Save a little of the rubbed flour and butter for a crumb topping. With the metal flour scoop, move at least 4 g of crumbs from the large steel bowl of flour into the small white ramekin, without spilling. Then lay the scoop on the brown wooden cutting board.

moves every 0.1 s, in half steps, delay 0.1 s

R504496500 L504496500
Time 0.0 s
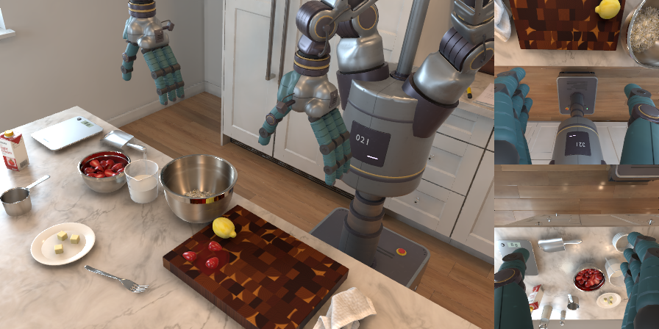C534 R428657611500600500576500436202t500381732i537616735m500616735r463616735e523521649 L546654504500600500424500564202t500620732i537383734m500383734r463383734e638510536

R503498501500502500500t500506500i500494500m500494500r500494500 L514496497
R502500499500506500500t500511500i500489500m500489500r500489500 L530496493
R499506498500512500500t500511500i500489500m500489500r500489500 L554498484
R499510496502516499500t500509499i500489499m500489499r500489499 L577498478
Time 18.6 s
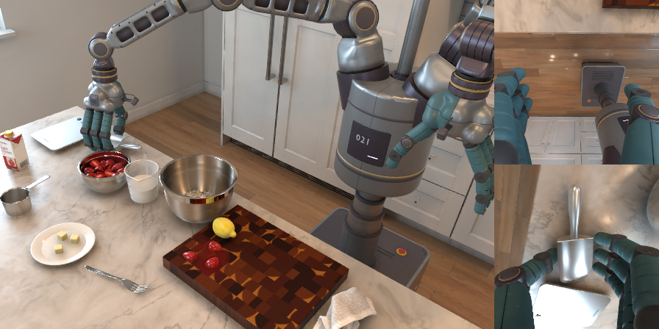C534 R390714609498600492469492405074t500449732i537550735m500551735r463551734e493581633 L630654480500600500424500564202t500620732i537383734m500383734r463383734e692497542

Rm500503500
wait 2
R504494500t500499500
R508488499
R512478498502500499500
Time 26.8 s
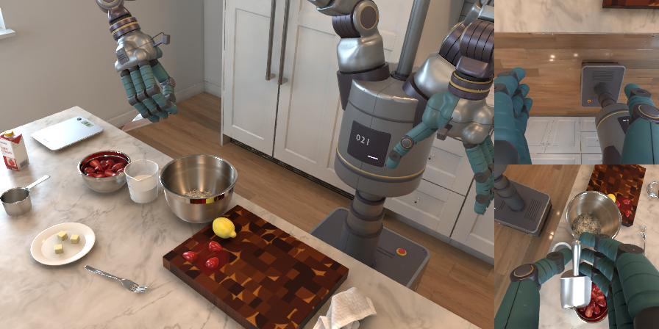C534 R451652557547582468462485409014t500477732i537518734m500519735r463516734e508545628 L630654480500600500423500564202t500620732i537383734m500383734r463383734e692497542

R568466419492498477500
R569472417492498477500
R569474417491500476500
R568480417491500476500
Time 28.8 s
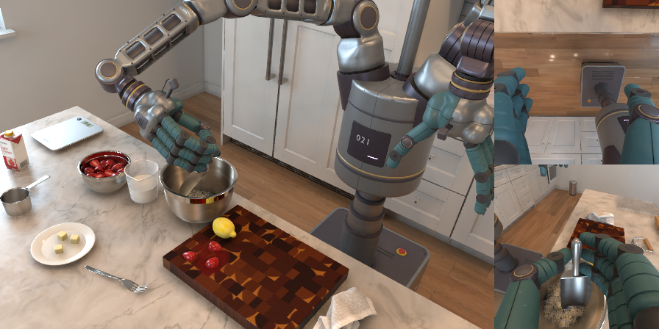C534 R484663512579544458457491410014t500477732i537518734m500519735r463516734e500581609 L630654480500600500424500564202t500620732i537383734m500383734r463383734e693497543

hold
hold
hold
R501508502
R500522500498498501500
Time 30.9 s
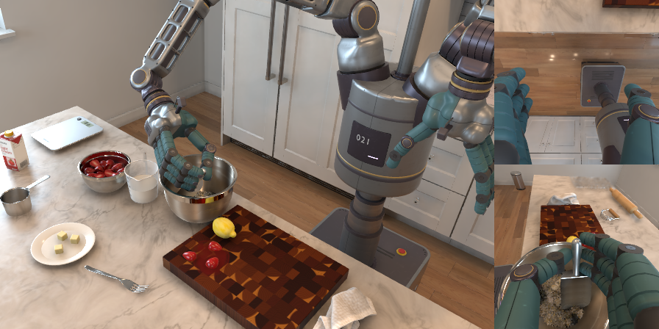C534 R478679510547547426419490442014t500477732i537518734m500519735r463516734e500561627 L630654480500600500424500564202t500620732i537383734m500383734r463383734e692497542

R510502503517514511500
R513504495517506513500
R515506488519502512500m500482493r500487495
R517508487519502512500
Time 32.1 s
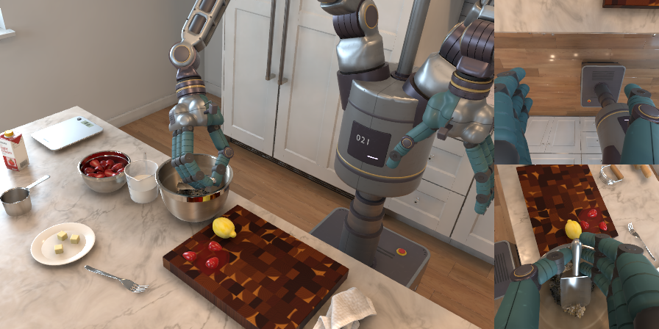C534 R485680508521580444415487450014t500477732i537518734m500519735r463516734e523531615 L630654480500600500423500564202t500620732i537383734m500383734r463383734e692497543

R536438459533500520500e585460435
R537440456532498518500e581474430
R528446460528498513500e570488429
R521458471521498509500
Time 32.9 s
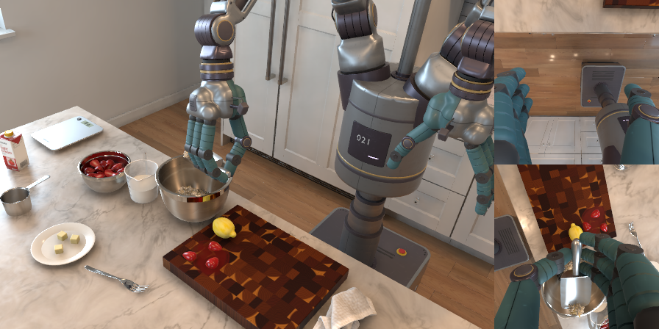C534 R494664497507596472417489445014t500477732i537518734m500519735r463516734e547521597 L631654479500600500424500564202t500620732i537383734m500383734r463383734e692497542

hold
hold
hold
hold
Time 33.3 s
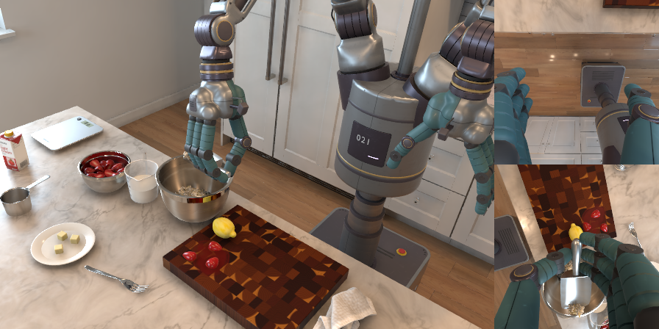C534 R494665497507595471417489445014t500477732i537518734m500519735r463516734e547521597 L631654479500600500423500564202t500620732i537383734m500383734r463383734e692497542

hold
hold
hold
R489498506500506500500
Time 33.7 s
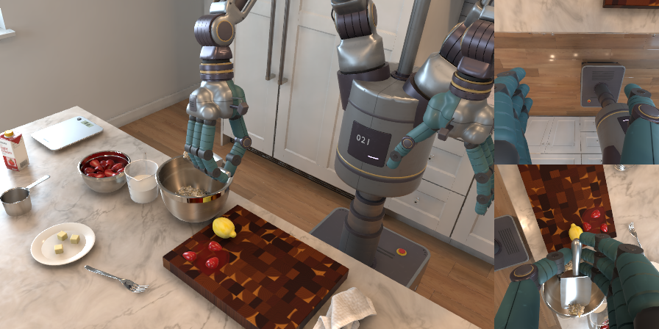C534 R494665497507595471417489445014t500477732i537518734m500519735r463516734e547521597 L631654479500600500423500564202t500620732i537383734m500383734r463383734e692497542

R475498507500514500500
R458498507500524500500
R445496507500532500500
R435496509500538500500
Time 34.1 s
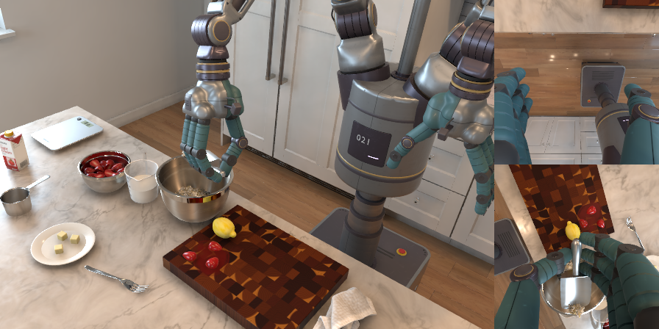C534 R490665497504595471413489453014t500477732i537518734m500519735r463516734e547521596 L630654479500600500424500564202t500620732i537383734m500383734r463383734e692497542

R430498513501540502500
R429498516501540502500
R429498522501540502500
R427496527501542502500
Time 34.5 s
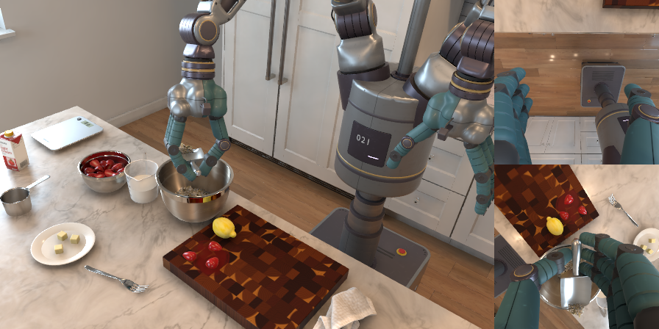C534 R475665499497596471403490478014t500477732i537518734m500519735r463516734e546524593 L630654479500600500423500564202t500620732i537383734m500383734r463383734e692497542

R426496531499542503500
R427496533499540503500
R427498540501540502500
R427498544501540502500
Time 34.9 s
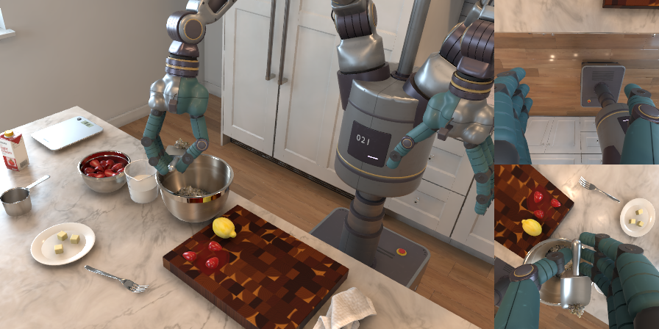C534 R460665505489596473401491508014t500477732i537518734m500519735r463516734e546526591 L630654479500600500424500564202t500620732i537383734m500383734r463383734e692497542

R427498546501540504500
R430498552501540504500
R433498555501540502500
R436498558498540505500
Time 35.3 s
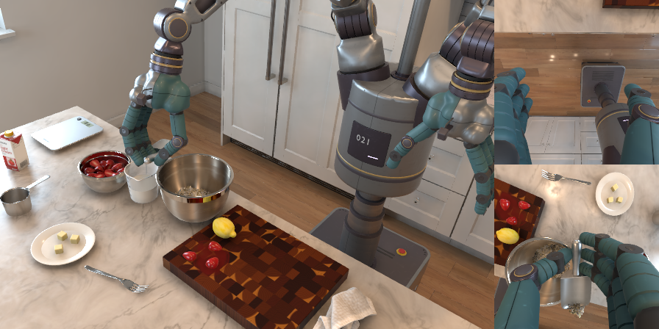C534 R444666514482596478407490536014t500477732i537518734m500519735r463516734e544530588 L630654479500600500423500564202t500620732i537383734m500383734r463383734e692497543

R445502559496538508500e505512483
R458504558492536512500e514498491
R470506556487534517500
R480508554484530521500
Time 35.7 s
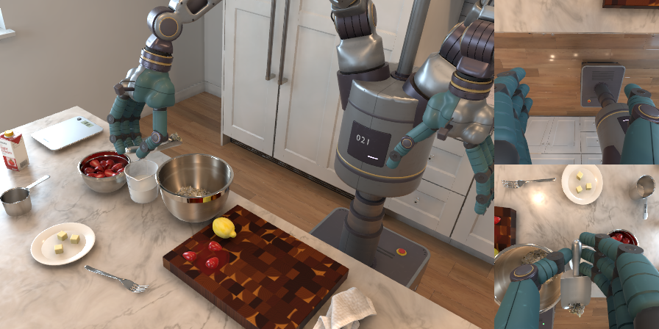C534 R432667526473594480421489560014t500477732i537518734m500519735r463516734e545530587 L630654480500600500423500564202t500620732i537383734m500383734r463383734e692497543

R488510554485528523500
R492512554484528521500
R497512550484526521500
R499510543489520517500
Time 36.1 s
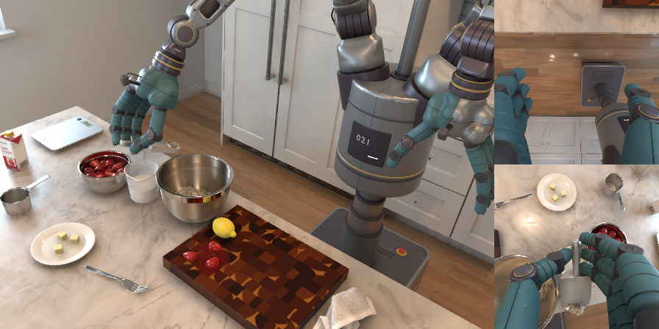C534 R428669536455586477437487576014t500477732i537518734m500519735r463516734e548524592 L630654480500600500424500564202t500620732i537383734m500383734r463383734e692497542

R501506532493514511500
R502502516497508503500
hold
R503496501
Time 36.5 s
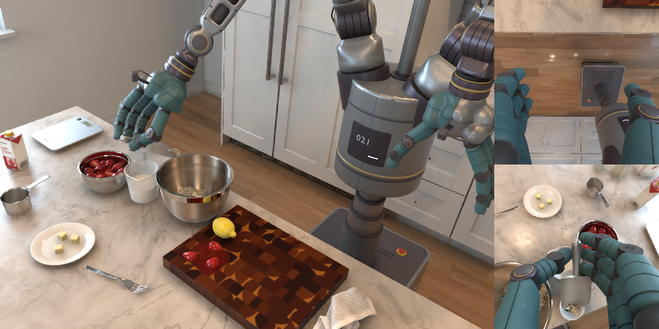C534 R427671543444580477447488584014t500477732i537518734m500519735r463516734e547521596 L630654480500600500423500564202t500620732i537383734m500383734r463383734e692497542

hold
hold
hold
hold
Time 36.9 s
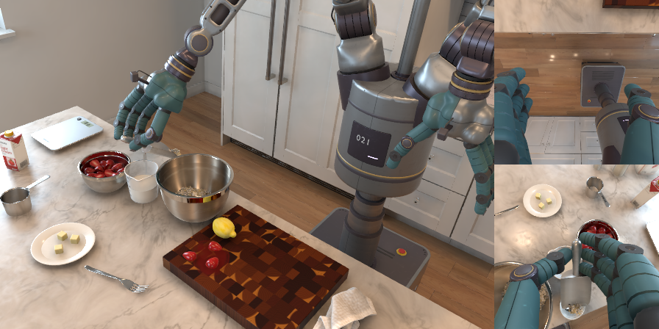C534 R427671543445580477447488584014t500477732i537518734m500519735r463516734e548521595 L630654480500600500424500564202t500620732i537383734m500383734r463383734e692497542

hold
hold
hold
R507496506496500506500
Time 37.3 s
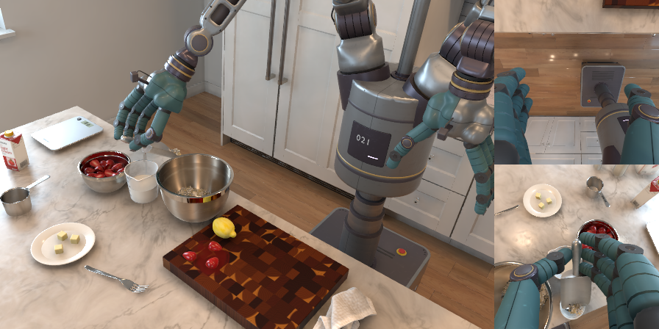C534 R427671542445580477447488584014t500477732i537518734m500519735r463516734e548521595 L630654480500600500424500564202t500620732i537383734m500383734r463383734e692497542

R515494512493500511500
R523492521487500517500
R531490527483500523500
R535488532480500527500
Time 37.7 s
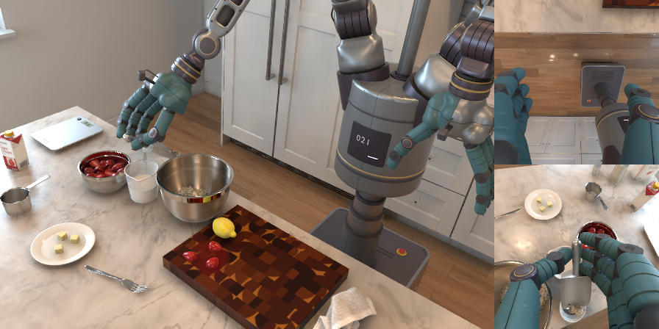C534 R429670544439575474448487585014t500477732i537518734m500519735r463516734e545519603 L630654479500600500424500564202t500620732i537383734m500383734r463383734e692497542

R541486530479500529500t500527488i500484494r500488495
R540486528477498530500
R545490528477498530500
R543494531477498530500
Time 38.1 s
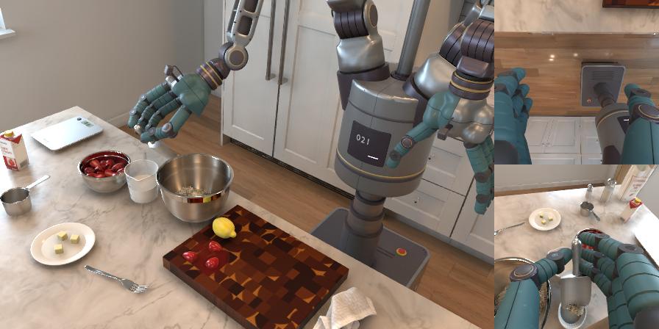C534 R437667549424555464451489586014t500477732i537518734m500519735r463516734e536518617 L630654480500600500423500564202t500620732i537383734m500383734r463383734e692497542

R544498533477500530500
R544502533477500530500
R545504535478500532500
R547504534478500534500e447612430
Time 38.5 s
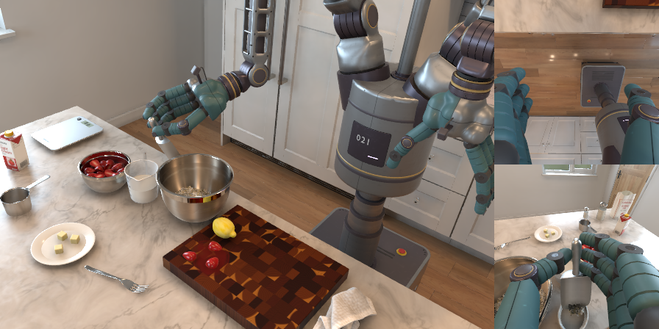C534 R446665555416532457453492588014t500477732i537518734m500519735r463516734e527528614 L630654480500600500424500564202t500620732i537383734m500383734r463383734e692497542

R547506534476500534500e447626426
R547508536476500534500
R547514534478500532500e458648428
R539532530484502521500e503628392
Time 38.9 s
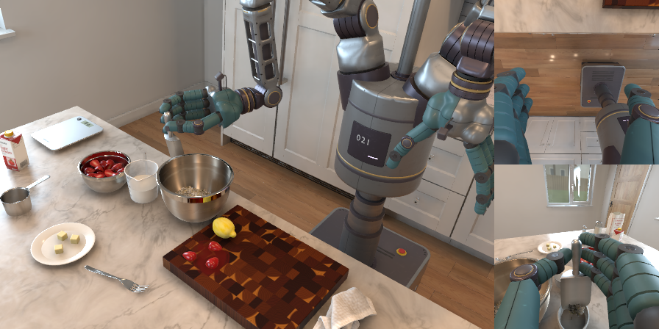C534 R455665561412506454453496588014t500477732i537518734m500519735r463516734e517549602 L630654480500600500424500564202t500620732i537383734m500383734r463383734e692497542

R527536522492502512500e561600354
R517514511495502510500e607578335
R510480503493504515500e625564347 L504498500
R508470504493506515500e607560386
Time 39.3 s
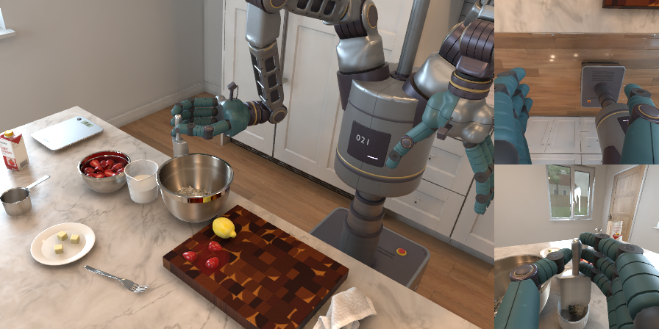C534 R461671566412494452452498588014t500477732i537518734m500519735r463516734e526569577 L630654480500600500423500564202t500620732i537383734m500383734r463383734e692497543

R509484507492508512500e575558425
R510498511493508509500e550554450 L500496504
R510502511493506511500e542560457
R516504513492504514500e559582446
